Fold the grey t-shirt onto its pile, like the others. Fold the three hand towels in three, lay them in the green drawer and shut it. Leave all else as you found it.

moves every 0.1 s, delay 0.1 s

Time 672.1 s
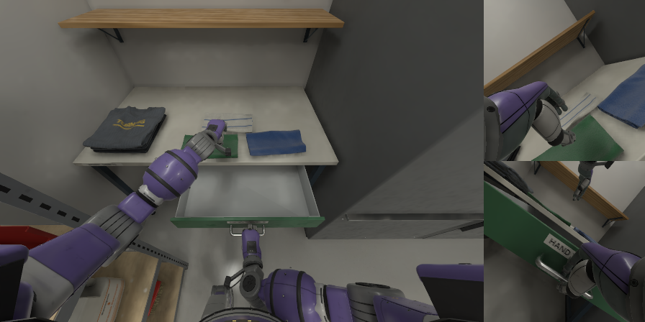C551 R505681291500590544500456590007t515537624i520558625m504559624r487561622e566604237 L480618376508588547486548413044t515483625i521424626m504424625r487423622e430591270 E500552

Rt500498500m500502500r500502500
Rt500495500i500504500m500503500r500504500
Rt500494501i500504501m500503501
Rt500493501i501505501m500504501r500504500
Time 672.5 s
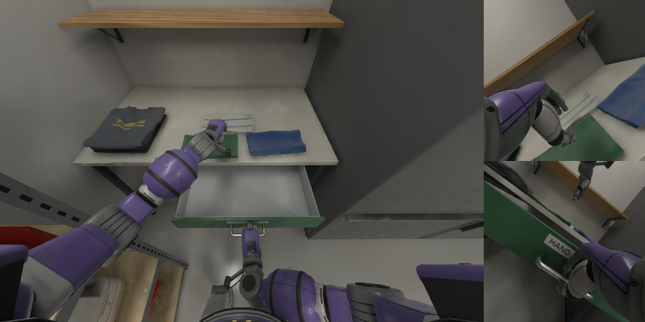C551 R505681291500590543500457590012t515535623i520561624m504562624r487564622e565604237 L480618376508588547486548413044t515483625i521424626m504424625r487423622e430591270 E500552

Rt500493501i501505501m500505501r500504500
Rm500504501
hold
R500499500i500502500
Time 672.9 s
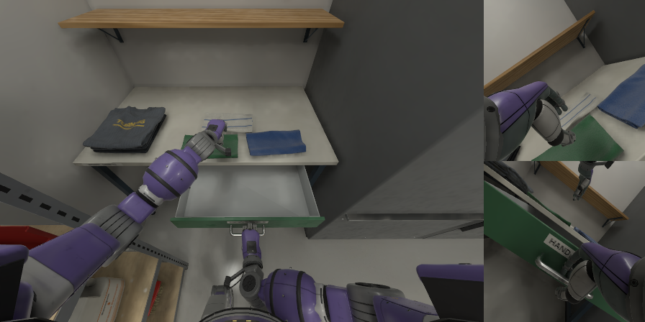C551 R505681291500590543500457590026t515527624i521567625m504567625r487568622e565604237 L480618376508588547486548413044t515483625i521424626m504424625r487423622e430591270 E500552

R500493497m500501500
R500487494t500499500e510497503
R500489494e508496514
Re502495524
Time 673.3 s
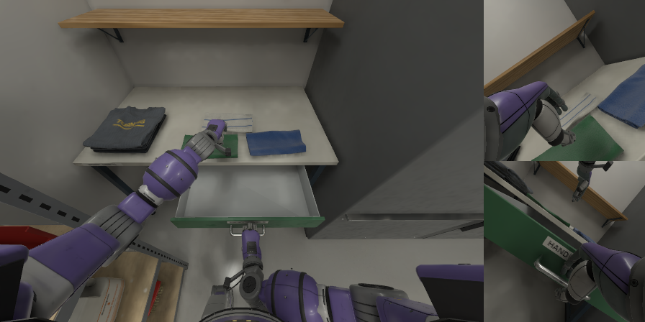C551 R505678290500590543501457590029t515525624i521569625m504569625r487569622e567603237 L480618376508588547486548413044t515483625i521424626m504424625r487423622e430591270 E500552

Re498495528
Re496494529
R500501500e494494527
Re492493527
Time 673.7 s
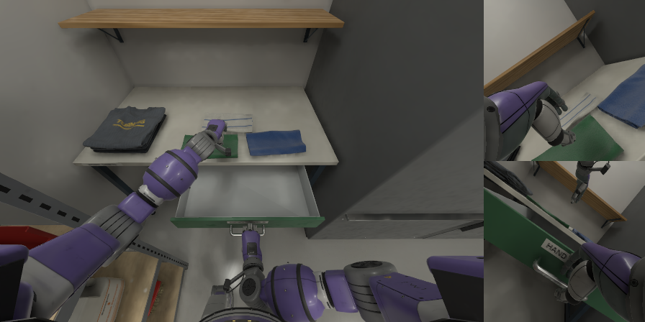C551 R505677289500590544500456590029t515525624i521569625m504569625r487569622e567602247 L480618376508588547486548413044t515483625i521424626m504424625r487423622e430591270 E500552

R500497499r500501500e493493525
R500484493e502493517
R500475488e511494508
R501481490
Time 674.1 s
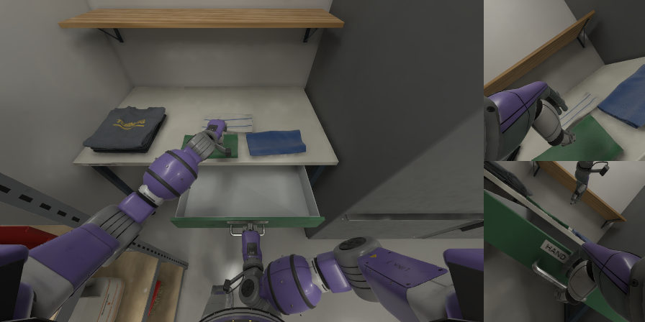C551 R505674288500590544500456590029t515525624i521569625m504569625r487570622e566599257 L480618376508588547486548413044t515483625i521424626m504424625r487423622e430591270 E500552

hold
R500499500
hold
R501496501t500497500i500503500m500503500r500502500 L501500499t500502500i500498500m500498500r500498500
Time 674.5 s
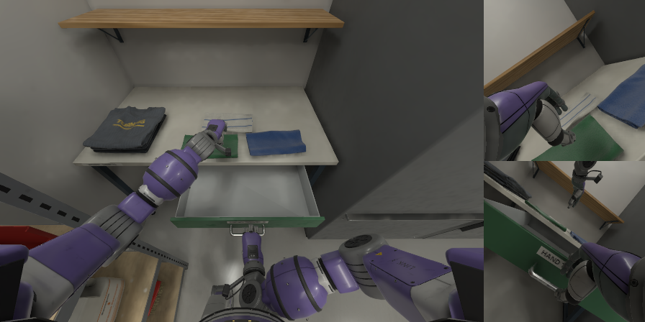C551 R506669286500590543500457590029t515525624i521569625m504569625r487570622e568598257 L480618376508588547486548413044t515483625i521424626m504424625r487423622e430591270 E500552

R506482505499500500500e512490513 L505502497498498500500
R512467511497500500500t500496500i500504500m500504500r500503500e522483520 L510505494496496500500t500502500i500497500m500498500r500497500
R515461515496500500500t501496500i500503500m500503500r500504500e528479520 L513506493495494501500t500503500i500497500m500497500r500497500
R516463517496500500500i500503500m500503500e528479516 L513506492494494501500
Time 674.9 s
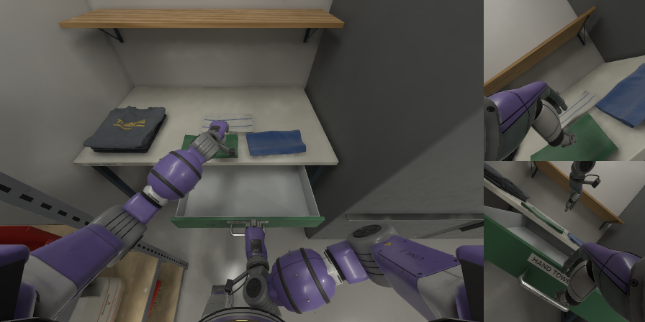C551 R509661289500591541500459591036t514522624i521573625m504572625r487572622e573595262 L482619374506589544490545411048t515485625i521422626m504422625r487421622e432591270 E500552

R517465519497500500500t500496500i500504500m500504500r500504500e527478515 L513505492494495501500t500504500i500497500m500496500r500497500
R518469520497500500500e526477513 L513505493495495501500m500498500
R518475521497500500500t500495500i500504500m500505500r500504500e524477511 L512506493495495501500t501504500i500496500m500496500r500496500
R519480523497500500500t500497500m500503500 L512506493495495500500t501502500m500498500
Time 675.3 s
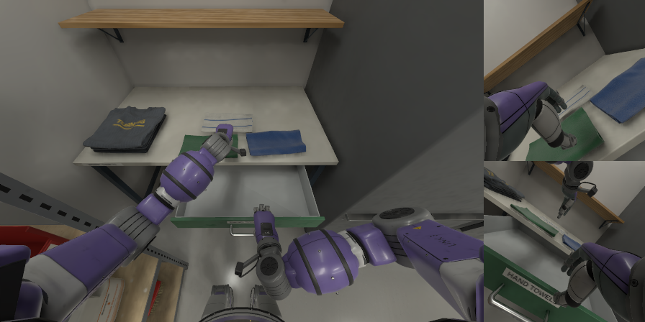C551 R516647296500593536500464593044t515518624i521577625m504577625r487577622e584585268 L487622371502593538496538408055t514488625i521419626m504418625r487418622e439593270 E500552

R520484526496499500500t500495500i500504500m500504500r500505500 L512506493495496500500t500503500i500496500m500496500r500496500
R520488527496499500500t500497500r500503500 L512506493495497500500t500503500
R521489529496499499500t500495500i500505500m500504500r500505500 L512505493496498500500t500504500i500497500m500497500r500497500
R521490529496499500500t500498500i500502500m500502500r500502500e519474507 L511506493496499500500i500497500m500498500r500497500
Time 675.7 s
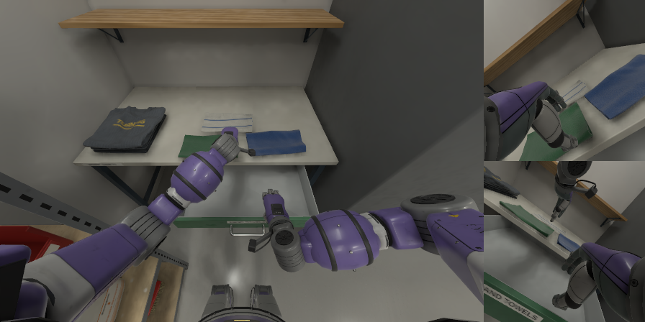C551 R524641306500595531499469595053t515513624i521581625m504581625r487581622e593576271 L492624368500595531501531405062t515492625i521414626m504414625r487414622e444594270 E500552

R522490532496498500500t500495500i500505500m500505500r500505500 L511506493495499500500t500503500i500497500m500497500r500497500
R523491535495498500500t500498500i500502500m500502500r500502500 L511506493495499500500t500503500i500497500m500496500r500497500
R523492537495499500500t500495500i500505500m500505500r500505500 L512505494496499500500t500503500i500497500r500497500
R523492539496499500500t500498500i500502500m500502500r500502500e511476505 L511506494496499500500t500504500i500497500m500497500r500497500
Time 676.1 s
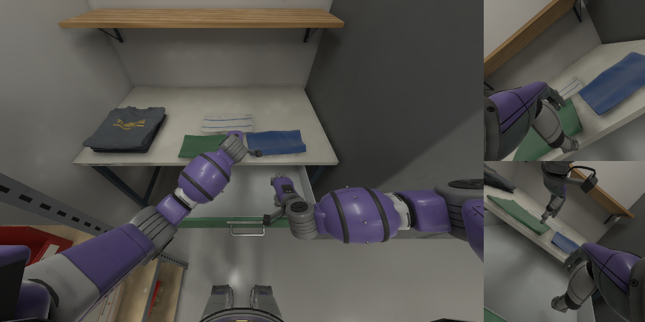C551 R533637319499597525497475597061t515509624i521585625m504585625r487586622e601565273 L497627365499597525503525403069t515495625i521411626m504410625r487410622e449594271 E500552

R525493541496499500500t500495500i500505500m500505500r500505500e508476506 L511506493495498500500
R525494543496499500500t500498500i500502500m500502500r500502500e506478506 L510506494495498500500t500503500i500497500m500497500r500497500
R526495545496499500500t500495500i500505500m500505500r500505500e503481507 L511505494496499500500t500502500
R526496546496498500500t500498500i500502500m500502500r500502500e500483510 L511506494496499500500t500503500i500497500m500497500r500497500
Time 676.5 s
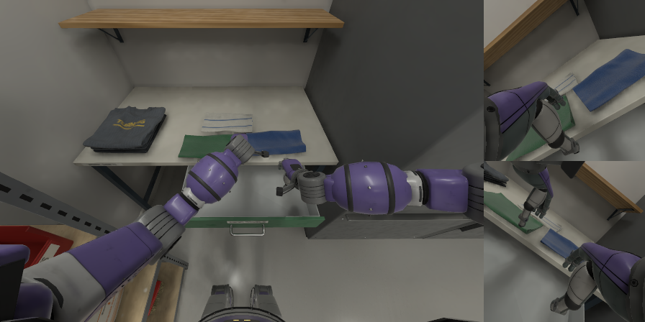C551 R543635337499598519495481598069t515505624i521589625m504589625r487590622e604556275 L501629362499598519505519402076t515499625i521408626m504408625r487407622e453594271 E500552

R527496547496498499500t500494500i500505500m500505500r500505500 L511506493496499500500
R527496549495499499500t500498500i500502500m501502500r500502500 L511506494495499500500t500503500i500497500m500497500r500497500
R528497551495499500500t500494500i500505500m501505500r500505500 L510506494495498499500e507496504
R526498548496499500500 L509505495496498499500e504496505
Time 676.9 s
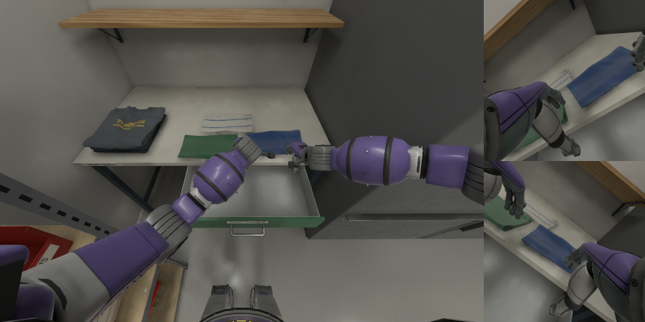C551 R554633356499599512493488599078t515500624i521593625m504593625r487594622e603549280 L506632359499599513506513401083t515502625i521404626m503405625r487404622e457593271 E500552

R516498530m500503500 L505503497498499500500
R505499510500500500500
hold
hold
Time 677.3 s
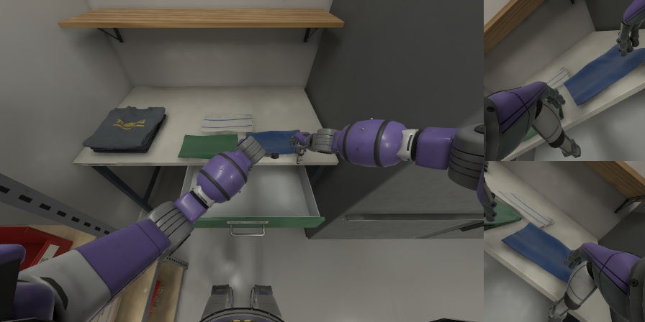C551 R560633366499600510492490599085t515496624i521596625m504596625r487597622e598546286 L508633358499599510508510401084t515503625i521403626m503404625r487403622e458592272 E500552

L500500500
hold
R500501501
L500500501
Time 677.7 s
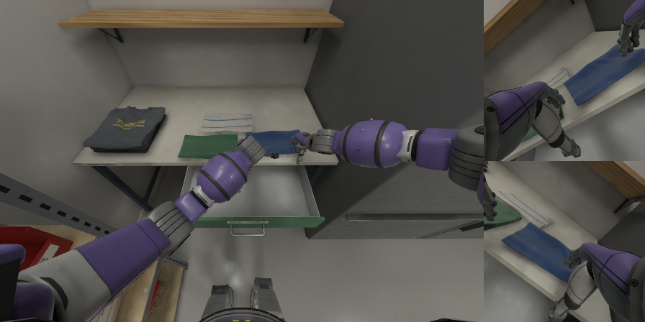C551 R560633366499599510492490599085t515496624i521596625m504596625r487597622e598546286 L508633358499599510508510401084t515503625i521403626m503404625r487403622e458592272 E500552

hold
hold
hold
B502499500
B509494500
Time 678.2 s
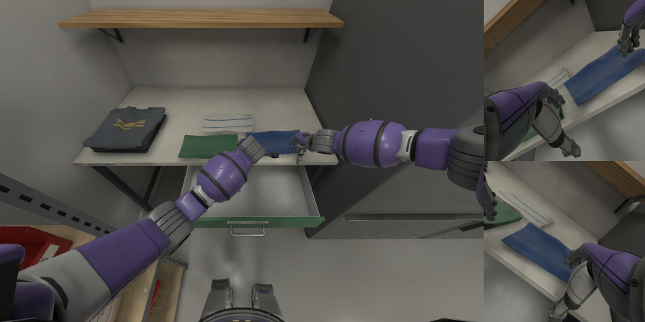C551 R560633366499599510492490599085t515496624i521596625m504596625r487597622e598546286 L508633358499599510508510401084t515503625i521403626m503404625r487403622e458592273 E500552

B522486500
B535478500
B544472501
R502503503 B545471501
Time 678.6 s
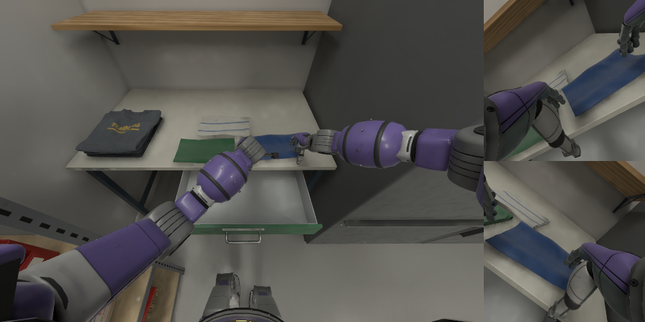C551 R560633366499599510492490599085t515496624i521596625m504596625r487597622e597546284 L508633358499599510508510401084t515503625i521403626m503404625r487403622e457592271 E500552

B539475501
B527482500
B513492500
hold
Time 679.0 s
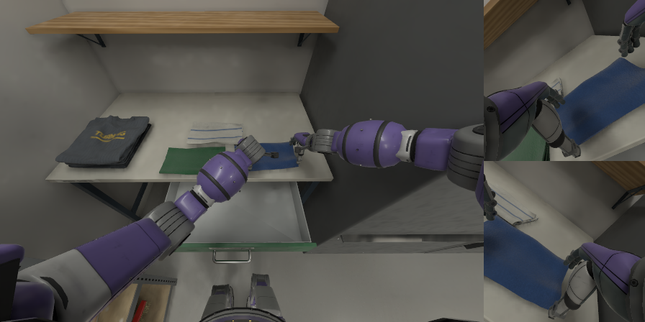C552 R559634366499600510492490599085t515496624i521596625m504596625r487597622e597546284 L507633358499600510508510401084t515503625i521403626m503404625r487403622e457592271 E500552

hold
hold
hold
hold
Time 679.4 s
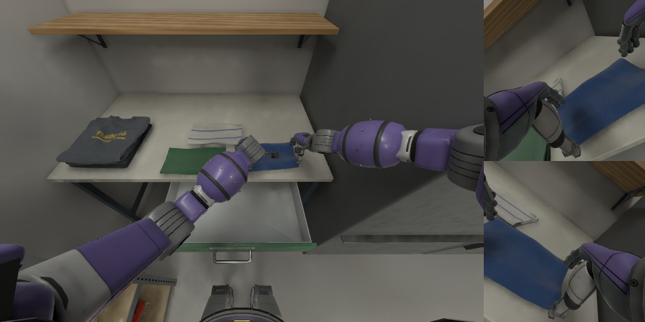C551 R560633366499599510492490599085t515496624i521596625m504596625r487597622e598546286 L508633358499599510508510401084t515503625i521403626m503404625r487403622e459592273 E500552

hold
hold
hold
Re502507496
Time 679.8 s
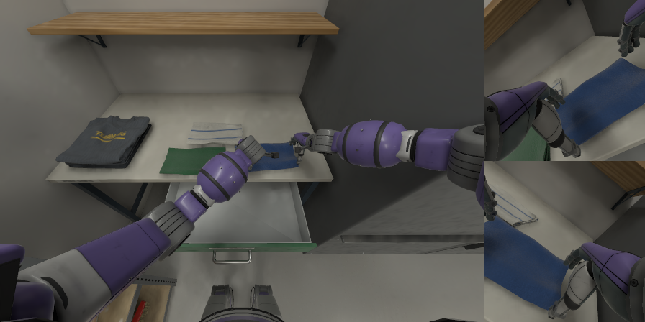C551 R560633366499599510492490599085t515496624i521596625m504596625r487597622e598546286 L508633358499599510508510401084t515503625i521403626m503404625r487403622e459592273 E500552

Re504516491
Re504521488
Re503522487
R500500500e502522487
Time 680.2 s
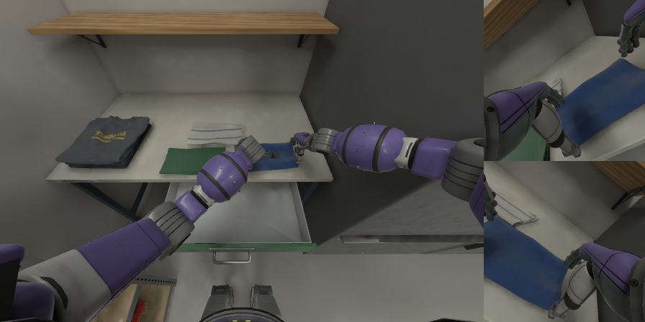C551 R559633366499600510492490599085t515496624i521596625m504596625r487597622e599551283 L507633358499599510508510401084t515503625i521403626m503404625r487403622e458592273 E500552

Re501523487
Re499523488
Re497523488
Re495523488
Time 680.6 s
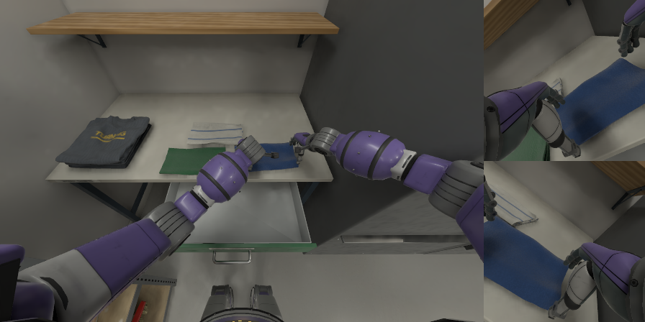C551 R559633366499600510492490599085t515496624i521596625m504596625r487597622e600560278 L508633358499599510508510401084t515503625i521403626m503404625r487403622e458592273 E500552

Re494524488
Re492524488
Re490525488
Re487523489
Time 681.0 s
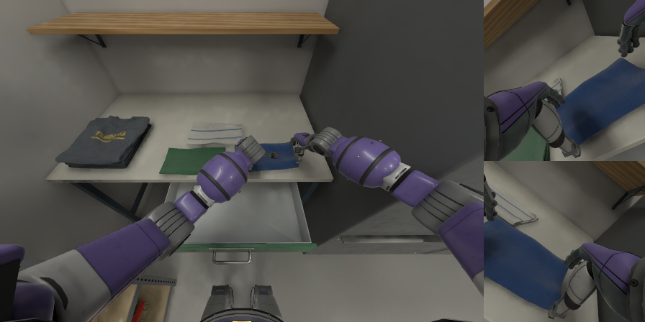C551 R560633366499600510492490599085t515496624i521596625m504596625r487597622e597570273 L508633358499600510508510401084t515503625i521403626m503404625r487403622e458592273 E500552

Re485524489
Re483524489
Re480525490
Re478523491
